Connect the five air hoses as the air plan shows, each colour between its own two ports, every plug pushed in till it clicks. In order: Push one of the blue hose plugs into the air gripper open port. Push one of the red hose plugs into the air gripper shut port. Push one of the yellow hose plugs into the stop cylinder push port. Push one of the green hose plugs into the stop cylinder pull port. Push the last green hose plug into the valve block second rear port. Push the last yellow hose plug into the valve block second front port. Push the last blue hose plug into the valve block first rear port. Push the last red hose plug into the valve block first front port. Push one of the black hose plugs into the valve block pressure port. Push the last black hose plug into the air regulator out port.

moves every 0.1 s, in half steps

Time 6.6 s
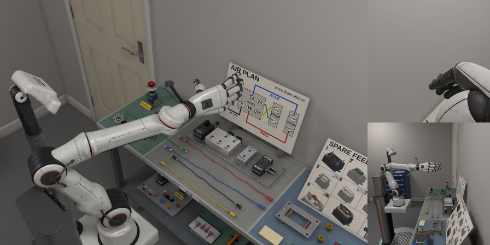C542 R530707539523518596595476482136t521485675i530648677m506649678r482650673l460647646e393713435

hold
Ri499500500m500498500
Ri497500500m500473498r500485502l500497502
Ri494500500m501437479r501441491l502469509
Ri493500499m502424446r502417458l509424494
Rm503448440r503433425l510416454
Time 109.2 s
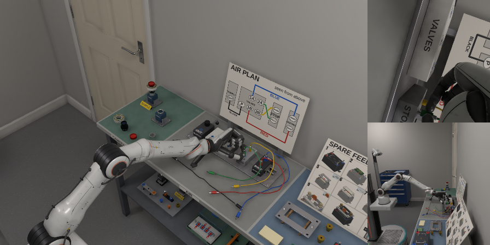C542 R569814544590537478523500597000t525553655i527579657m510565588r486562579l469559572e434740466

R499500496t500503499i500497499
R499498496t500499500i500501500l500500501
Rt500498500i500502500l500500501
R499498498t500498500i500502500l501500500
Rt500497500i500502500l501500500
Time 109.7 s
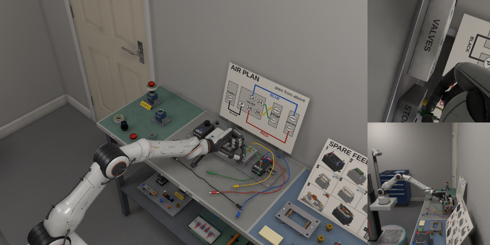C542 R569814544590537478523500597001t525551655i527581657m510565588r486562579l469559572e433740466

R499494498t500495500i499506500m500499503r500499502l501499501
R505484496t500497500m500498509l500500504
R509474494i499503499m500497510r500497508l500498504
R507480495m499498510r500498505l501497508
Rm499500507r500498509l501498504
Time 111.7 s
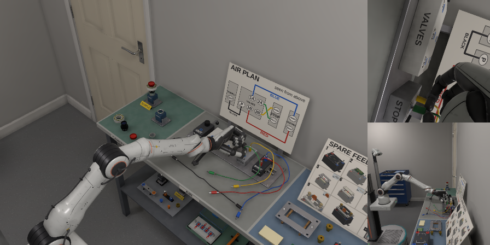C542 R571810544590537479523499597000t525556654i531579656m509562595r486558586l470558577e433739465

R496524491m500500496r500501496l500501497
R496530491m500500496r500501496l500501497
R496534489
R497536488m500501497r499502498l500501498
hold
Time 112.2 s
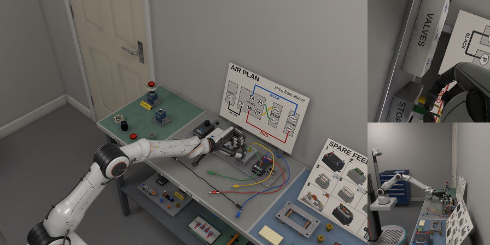C542 R571811543591537479524498597000t524556654i531579656m509563590r486560581l469559573e434740465

R497520493
R496510495m500501499r500502499
R497502497
R499494496
hold
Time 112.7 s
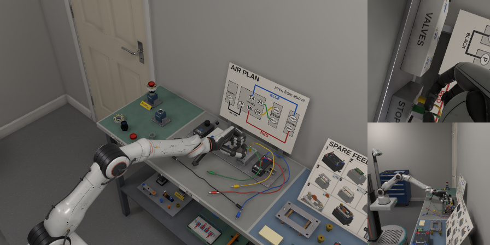C542 R571811543590538479524499597000t525556654i531579657m509564589r486562580l469559572e434740465

hold
R496496495
hold
Ri498481489
Rt503507496i497487491m500499504r500499502l501499502
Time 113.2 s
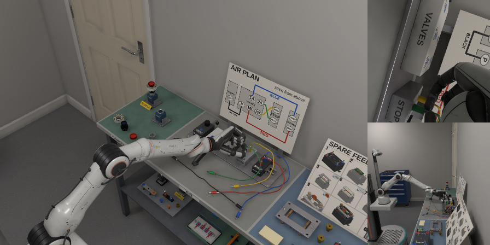C542 R571811543590537478523500597000t522559652i529578657m509564589r486561580l469559572e433739465

Rt502494502i496500497m500499508r500498504l501498505
Rt502485504i498512500m500499514r500497511l502496508
Rt501484504i498514501m500499511r500497510l501497509
Rt500489501i498511502m500500507l500499506
Rt500497499i499503500m500500503r500500503l500500503
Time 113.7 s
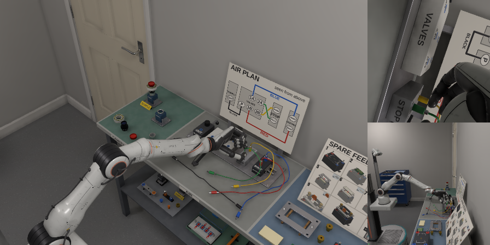C542 R571811543590537478523500597014t524541656i525592657m509562604r486557592l470555583e433739465

Rr500500502l500500502
hold
hold
R496496500
R484490502
R468480506
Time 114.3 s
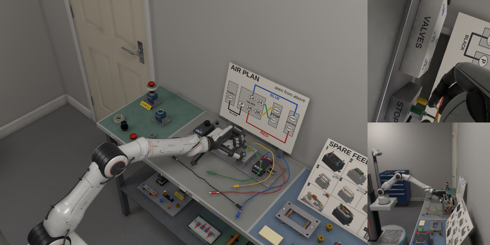C542 R568809544590537479523500597013t524542655i525591656m509562605r486557594l470555585e433738465

R455464507
R452450504501502502500
R468434485501510504500
R487424462502518506500
R511422442503526507500
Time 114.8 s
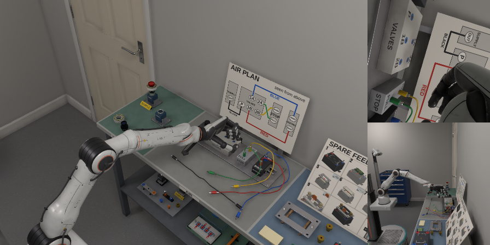C542 R561793540587540472531499595013t524542655i525591656m509562605r486557594l470555585e424729461

R525428428504530509500
R531434421503532512500
R531436417503534512500
R525442417503534514500
R517452418503534518500
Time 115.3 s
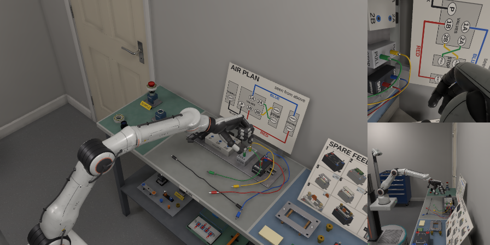C542 R567777517570550450558501582013t524542655i525591656m509562605r486557594l470555585e424726457

R508464422504532520500
R499476427503530523500
R492484432504528526500
R486494439505526528500
R481506447505522530500
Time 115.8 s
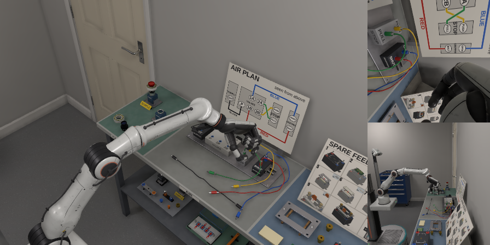C542 R564774498542566438574514565013t524542655i525591656m509562605r486557594l470555585e429729456

R475514458506518532500
R468522468510516535500
R463530478511514534500
R460536486513512533500
R460538492514508535500
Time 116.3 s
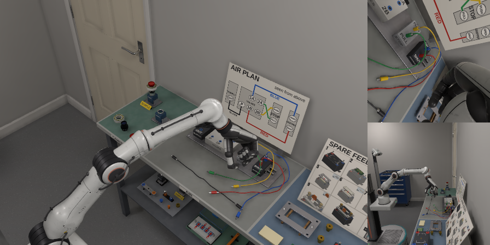C542 R552784493510582444574532560013t524542655i525591656m509562605r486557594l470555585e437735454

R459540499516504535500
R460544507520502533500
R459544516523500532500
R461546522525498531500
R462544528526496528500
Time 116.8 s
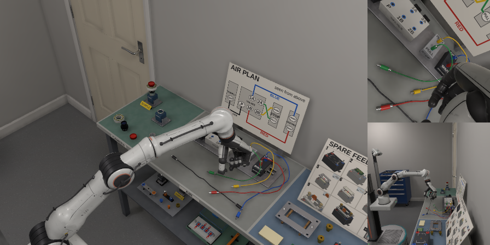C542 R542795498489591460563538568013t524542655i525591656m509562605r486557594l470555585e440738452

R463544532528496528500
R468538532529494525500
R472534533530492520500
R477528533533492517500
R477526535534492516500
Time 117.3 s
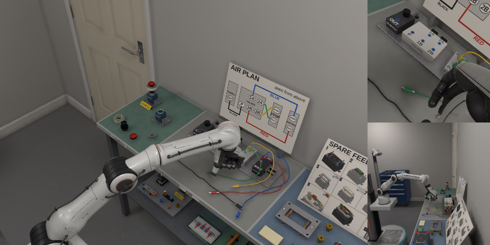C542 R533805509473595484550528582013t524542655i525591656m509562605r486557594l470555585e443740449

R482522535536490514500
R484522536535490512500
R485524538537490511500
R486530536535492512500
R490546528530494510500
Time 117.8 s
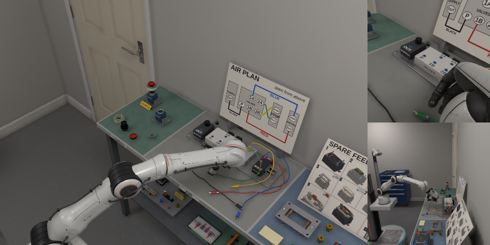C542 R529812521463592510539506592013t524542655i525591656m509562605r486557594l470555585e447743446

R491562521522496506500
R494560511512498504500
R496548501505500502500
R499526498
hold
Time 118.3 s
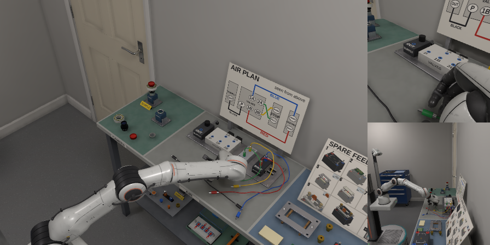C542 R528824523460590516537500593013t524542655i525591656m509562605r486557594l470555585e450748446

hold
hold
hold
R498502501
R500506504
R502506506499502498500
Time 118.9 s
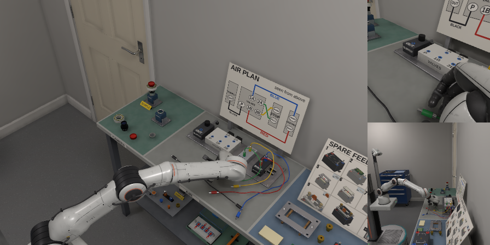C542 R529825524461590516538500593013t524542655i525591656m509562605r486557594l470555585e451748447

R502506506
R500506506500502500500
R500508506500502500500
R500508504
R500508504
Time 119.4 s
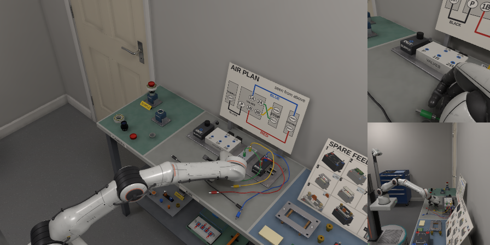C542 R530828526461591516539500592013t524542655i525591656m509562605r486557594l470555585e451750447

R500508504
R500508504
R500506504
R501506504
R501506504
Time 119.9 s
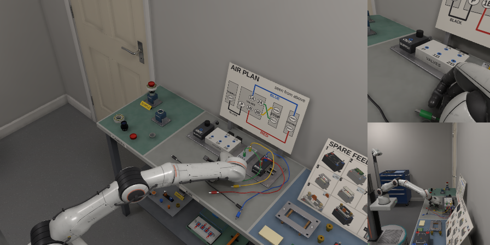C542 R530830527461591516539500592013t524542655i525591656m509562605r486557594l470555585e452752448

R499508503
R499508503
R497498499
Ri500500501
hold
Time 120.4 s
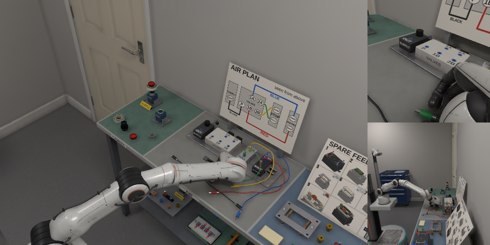C542 R530831527461591517539500592013t524542655i525591657m509562605r486557594l470555585e452752449

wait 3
R497500499t500502500i500498500
R497502499t500505500i500495500
hold
Ri501495500
Rt500502500i501495500
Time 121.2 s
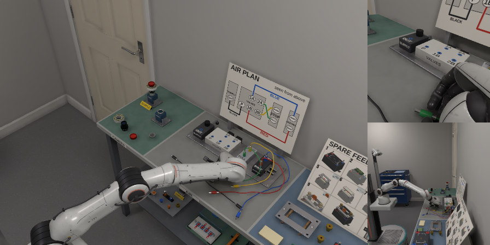C542 R530831527461591517539500592005t525547654i526585656m509562605r486557594l470555585e452752449

hold
Rt499502500i500495500
Rt499503500i500495500
Rt499503500i500495500
Rt500499500i500499500
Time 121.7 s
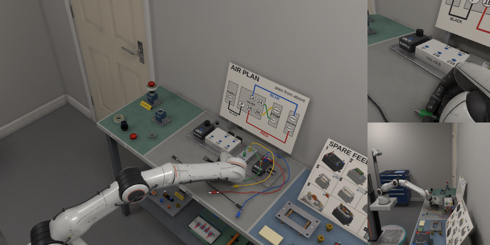C542 R530831527461591517539500592000t525550654i526579657m509562605r486557594l470555585e452752449

Rt500502499i500498498m500500499r500500499l501500499
R497502499t501505498i501495497m500500496r500500496l501501496
Rt500507498i501494497m500500495
Rm500500495r500500496l501501496
R498496501t500508497i501493497m500500495r500500496l501501496
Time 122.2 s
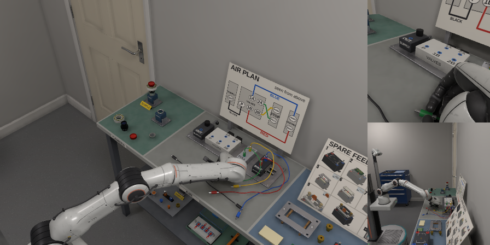C542 R530831527461591516539500592000t525551654i526578656m509562599r486557589l470556580e452752449

R498478501t501510496i502490495m500500496r500500496
R498456501499500496500t501509496i501491496m500500496r500501496l500501497
R500434506497500486500t501509497i501492497m500500496r500501496l500501497
R501424513492498475500t501507497i501494497m500500496r499501496l500501497
R502422516489496468500t501509496i501492496m500500496r499501496l500501497
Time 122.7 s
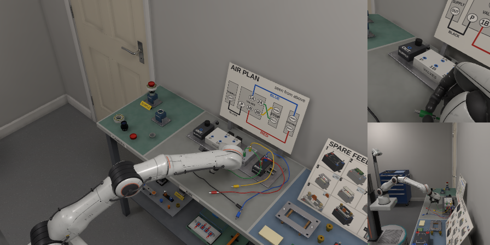C542 R531817529473595513538499592000t524551654i526578656m510562592r486558582l470558575e447745449

R503428518488496464500t502510496i502491495m500501497
R503430518488496464500t502511495i502490495m500502498r500502498l500501498
R501432519488496464500t502512495i502490494m500502498l500501499
R504438522487498462500t502510495i502491495r500502499
R505442528487496462500t502511495i502490495
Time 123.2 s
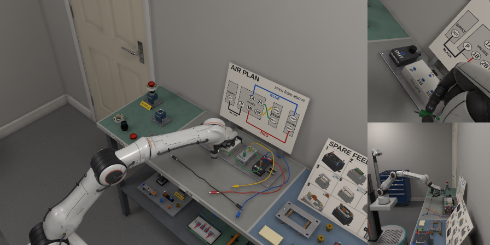C542 R535800534506600500535497594000t525551654i527577656m510564589r486561580l469560572e435731451

R507452529489496461500
R511460532490496463500
R510464535488496464500
R511468539487498462500
R512474541489498461500
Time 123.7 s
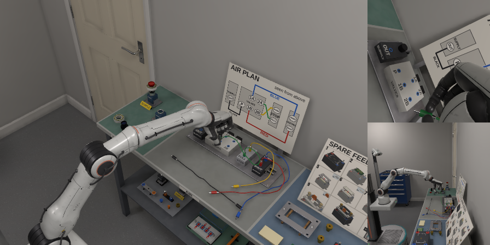C542 R540789543539591490532497595000t525551654i527577656m510564589r486561580l469560572e426726455

R514478542489496461500
R515482543489496461500
R517484547489496461500
R518488546489496461500
R518488546489496461500
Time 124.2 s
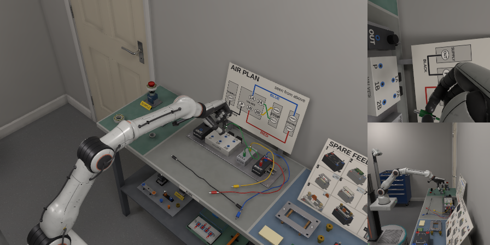C542 R547784555568571482528498596000t525551654i527577656m510564589r486561580l469560572e423728462

R518490546489496461500
R520490546489496461500
R522496545487496462500
R526502544489496461500
R534532527493498471500
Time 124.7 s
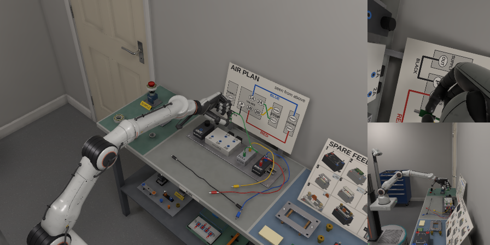C542 R554782568588543478524500597000t525551654i527577656m510564589r486561580l469560572e423736471

R544564513494498481500
R537586500497498488500
R520588496
R505574496
R502552495
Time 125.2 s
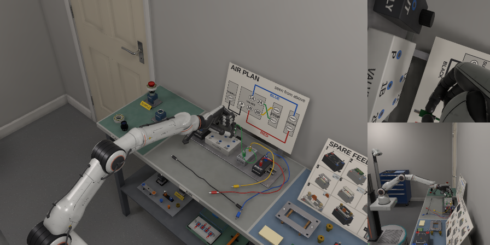C542 R560802568590537478524500597000t525551654i527577656m510564589r486561580l469560572e429746476

R500528496
Rt501510495i501491495
Rt501506497i501495497r499501499
Rt501505498i501496498
hold
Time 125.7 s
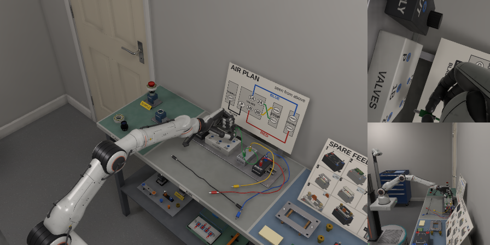C542 R561805568590537478524500597000t525551654i526578656m510564589r485561579l469560572e429747476

hold
hold
R498512501
R496524501
R498526501
R499516498
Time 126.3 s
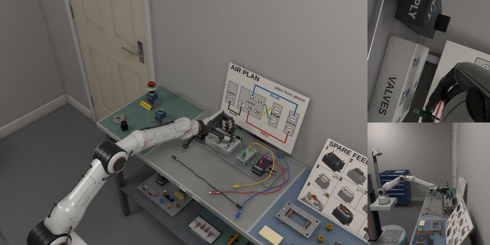C542 R560809569590537478524500597000t525551654i526578656m510564589r485561579l469560572e430748477

R499510498
R499510498
R499508498
R499506496
R497504497
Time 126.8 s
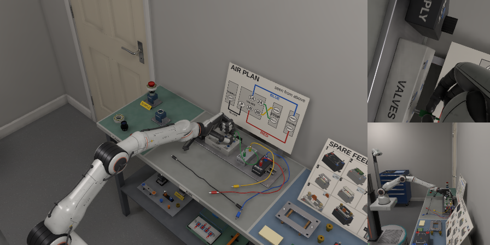C542 R560812569590537478524500597000t525551654i526578656m510564589r485561579l469560572e430750478

R499502498
R499502498
R499502496
hold
R499502496
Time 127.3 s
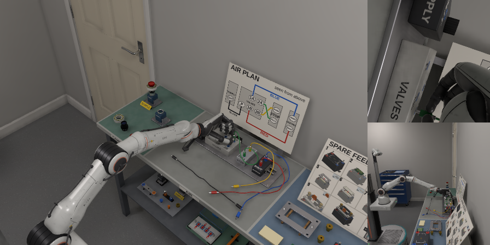C542 R560813569590537478524500597000t525551654i526578656m510564589r485561579l469560572e430750478

R499504496
R500506496t501506497i501495497
R500508496t501507497i501493497
R500508496t501509496i501492496
Rt502510496i502491496
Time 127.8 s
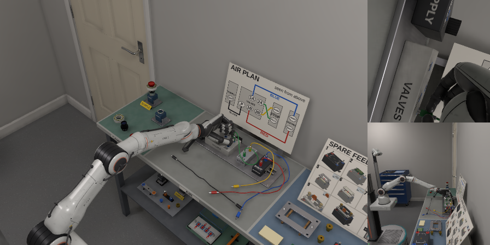C542 R560814568590537478524500597000t525552654i526578656m510564589r485561579l469560572e430750478

Rt502511495i502490495
Ri502489495
hold
Rt502508496i502492496
R499500498t501503499i501497499
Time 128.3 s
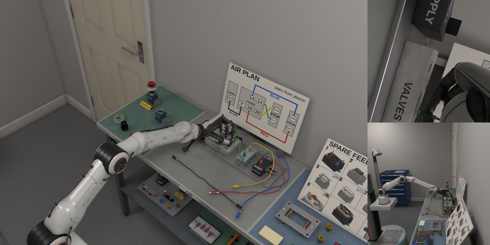C542 R560814568590537478524500597000t525552654i526578657m510564589r485561579l469560572e430750478

Rt500499500i500501500
R501500497t500499500
Rt500498500i500502500
Rt500497500i500502500
R499494496t500495500i499506500m500499503r500499502l500499502
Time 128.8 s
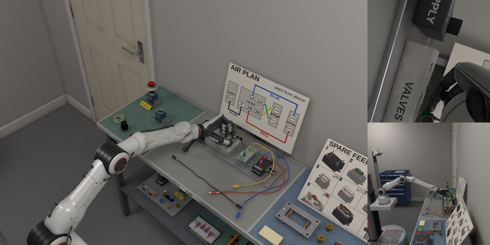C542 R560814568590537478524500597002t525549654i526581657m510564589r485561579l469560572e431750478

R502484495t500497500m500499508l500500504
R508476493t500499500m499499508r500497508l500498505
R506482493m499500509r500498505l502497508
Rm499499508r501496506
Rt500501500m500498506r501497505l501500502
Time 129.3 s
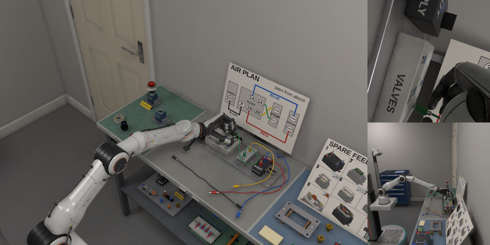C542 R561811567590537478523500597006t525547654i525586657m509562601r486557587l470556581e431749477

Rt500503501i500497500m500499504r500500507l501499504
Rt500505501i500494500
Rt500504500
Rt500504500i501494500m500501501
Rt500503499i501494499
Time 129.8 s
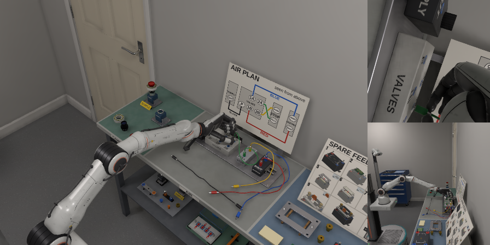C542 R561811567590537478524500597000t525552655i526581658m509561605r486557594l470555585e431749477

Rt500499500i500498499
Rt500506496i501493495m500500498r500500498l500500498
Rt502513493i503487492m500500495r500500496l500500496
Rt503518490i504482489r500500496l501500496
R499502496i503482490m500500495r500500496l501501496
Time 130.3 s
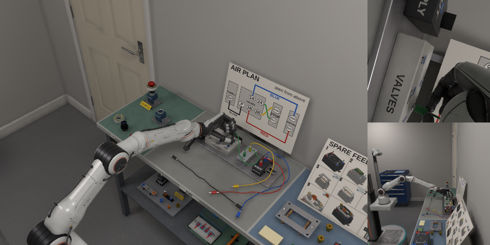C542 R561811568590537478524500597000t525554653i526578656m509562601r486557591l470555581e431749477

R498508494t501516492m500500496r500500496l501501496
R498514494m500500496r500500496
R499522492t501516492m500500496r500501496l500501497
R498526490i501482490m500500496r500501496l500501497
R498528490m500500496r500501496l500501497
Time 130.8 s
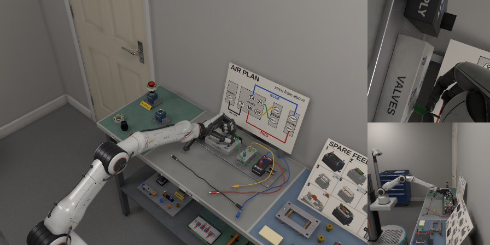C542 R561811568591537478524499597000t525554653i528578656m509562594r486557584l470557576e431749477

R499530492t502517492m500501496r499501496l500501497
hold
R500514494m500502498r499502498l500501498
R500506496
R500498496
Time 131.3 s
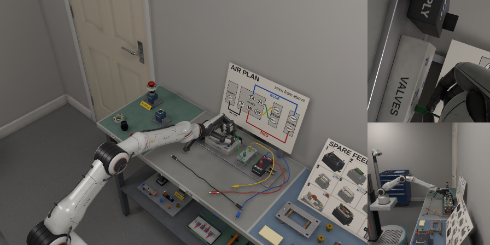C542 R561812568590537478524499597000t525555653i527578656m509564589r486559580l469559572e431749477

R499490498r500502499l500501500
hold
R499490496
hold
hold
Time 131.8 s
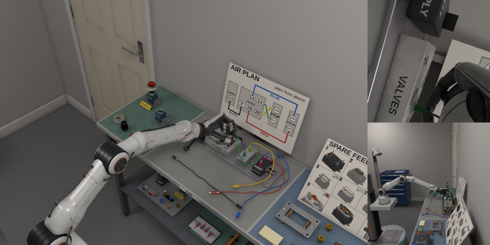C542 R561812568590537478524500597000t526555654i527578656m509564589r486561579l468560572e431749477

Ri503481489
Rt500510494i501488493m500499503r500499502l501499502
Rt499498499i500501498m500499508r500499506l502497507
Rt499489502i499511500m500498510r500495510l501498507
R499492498t498488502i498512500r500497510l500498505
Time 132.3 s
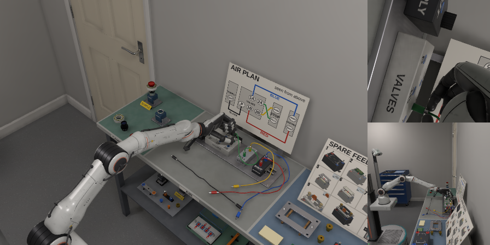C542 R561810567591536478524500597003t525548655i526584656m509562599r486557588l469557579e431749477

Rt498491501i498510501m500500503l500499502
Rt499497500i499503501m500500503r500500503l500500502
Rt500500499m500500503r500500502l501500502
R495498498i500499500m500500503l501500502
R481490501m500500503l501500502
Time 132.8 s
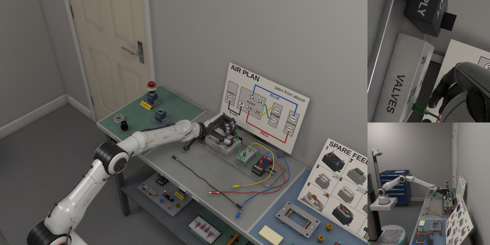C542 R561811567590537478524500597012t524543654i525590657m509562603r486557594l470556582e430749477

R465478505m500500503l500500502
R454462510l500499502
R448454505
R440446485
R430444463
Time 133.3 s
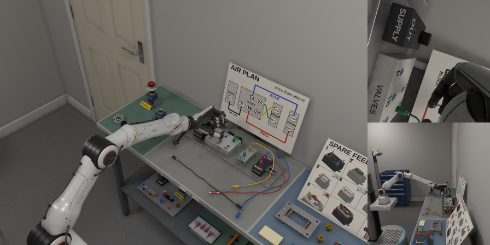C542 R547799568591536479523500597011t524543654i525590657m509562605r486557594l469555584e423738474

R424448440
R425460424
R426468417
R429470418
R434474425
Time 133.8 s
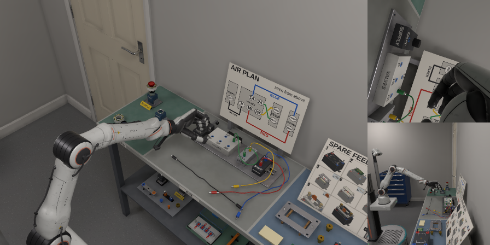C542 R526789549591536480522499598011t524543654i525590657m509562605r486557594l469555584e407717457

R440476429
R454482445
R469486461
R486494480
R496498491
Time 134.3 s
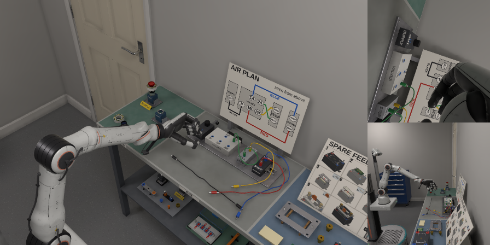C542 R517785538591537479523500597011t524543654i525590657m509562605r486557594l469555584e398710446

hold
hold
hold
B502496500
B505488500
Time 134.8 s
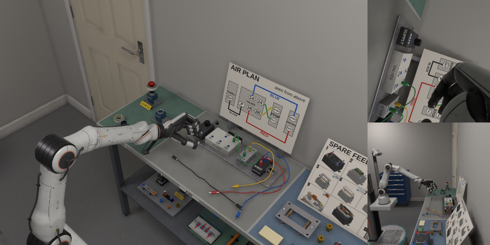C542 R518786538590537478524500597011t524543654i525590657m509562605r486557594l469555584e398710446

B509479500
B513471500
B516464499
B518458499
B521451499
